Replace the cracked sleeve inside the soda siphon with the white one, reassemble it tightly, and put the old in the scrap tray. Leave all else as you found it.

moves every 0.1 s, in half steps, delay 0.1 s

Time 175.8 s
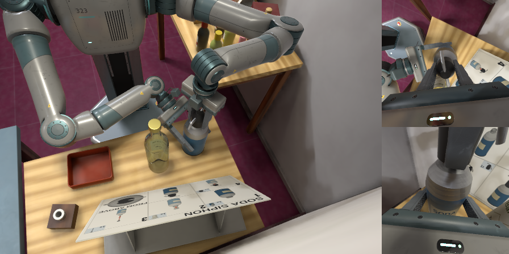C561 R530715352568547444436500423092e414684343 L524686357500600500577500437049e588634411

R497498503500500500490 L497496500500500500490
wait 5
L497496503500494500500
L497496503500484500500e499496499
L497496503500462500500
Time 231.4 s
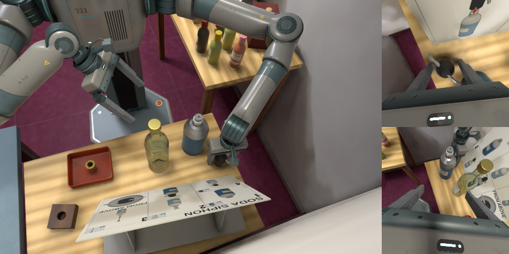C561 R474668363557582493489500401128e371650328 L551734341500600500402500481080e587631410

hold
L496498502500500500460
L499498501500500500460
L499498501500500500460
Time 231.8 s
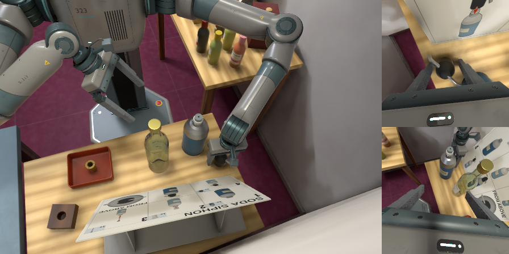C561 R474668363557582493489500401128e371650328 L551734340500600500402500481068e587632410

L499496501500500500490
L499498501500500500490
L499498501500500500490
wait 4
R506498511499504499500 L497482503
R516496524497508494500 L497464503499498499500
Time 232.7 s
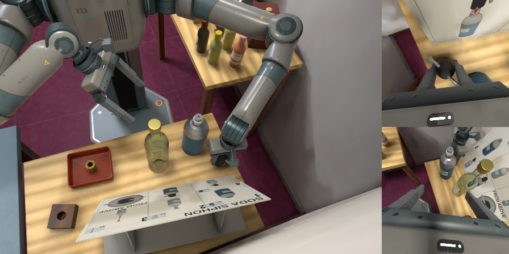C561 R474668363557582493489500401128e371650328 L551734340500600500402500481049e587632410

R538496547494518489500 L497432500499486499500
R555500565491526483500 L499406501500472500500e500454511
R567512568487532479500 L499380501500452500500
R573528557486534476500 L499368501500436500500
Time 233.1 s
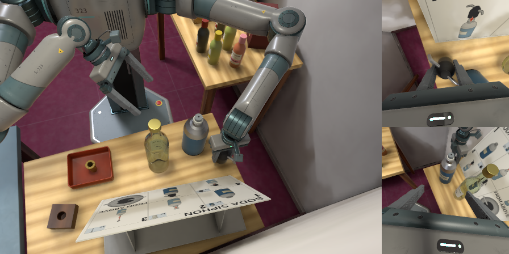C561 R481669370561578484478497403128e381648327 L551723340500600499404500471049e588628412

R572552532486536474500e615546523 L497362503501426499500
R570574510489536471500e586546523 L496362502503422500500
R565590492489534471500e563566526 L494360500501422501500e489434512
R563598482488534469500e551588531 L494362500500422500500e486434512
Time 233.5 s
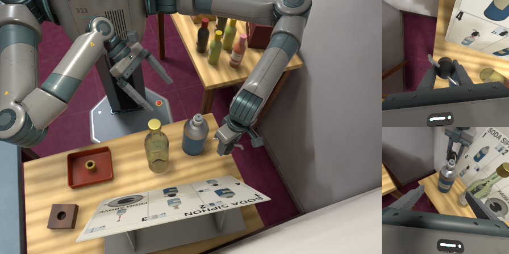C561 R494678375566566465457495410128e402653331 L551701341500600500425500434049e587617415

R560598480488532469500e542606537 L492366506500422500500e483434512
R557594482489528471500 L485376510500422500500e482436511
R545574484491522478500 L470394521500422500500
R529552489492514485500 L451414529500422500500
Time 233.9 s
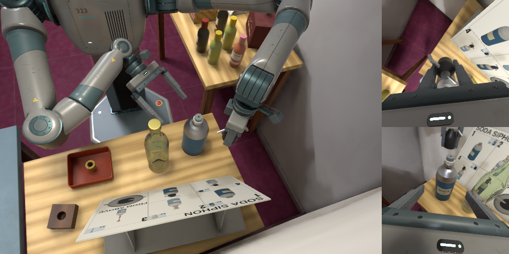C561 R505694372568552449441498420128e411668336 L550679341500600499462500407049e585606418

R514528494497508492500 L429440543501420499500
R504512498498504496500 L411462554500420500500
L400480563500424500500
R497500500 L400492566501430501500e480460501
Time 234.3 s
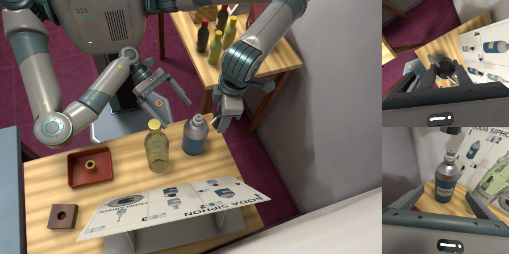C561 R508699371568547444436500423128e414676340 L538669348501600499508499400049e583597420

L418496555501444501500
L439498539501458501500
L465498522
hold
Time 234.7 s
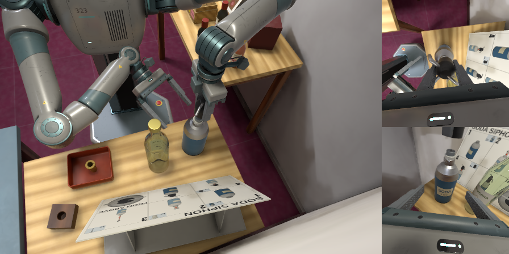C561 R507699371568547444436500423128e413676340 L525669357501600500538500408049e580591421

hold
hold
hold
R504502496 L496508502
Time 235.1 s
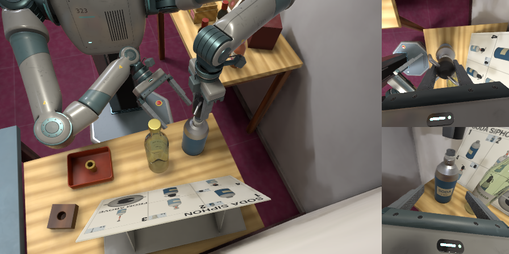C561 R508700371568547444436500423128e413676340 L524669357500600500540500409049e579590421

R514508488 L497520500
R529520475 L497538500
R544530465e494500497 L499548501
R556538454 L499550501
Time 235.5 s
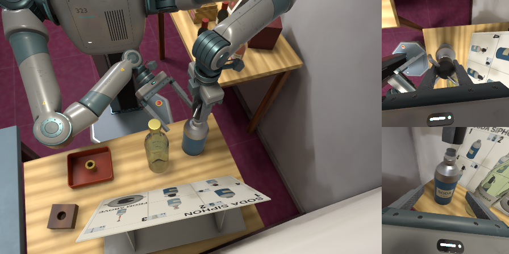C561 R511702368568547444436500423128e413677340 L524673357501600500540500408049e580592420

R563542447 L499546501
R565544445 L497538500
R562542448500498500491e504506504 L496532502
R552534456e507504504 L496524502
